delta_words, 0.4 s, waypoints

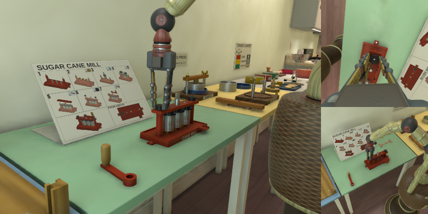R 6 209 891, 0 100 0, -93 0 37, 31. Base. Camera 355, 1 25 97, 100 -3 0

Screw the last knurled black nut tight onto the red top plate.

R right 1 cw 51 close 6 B500500500
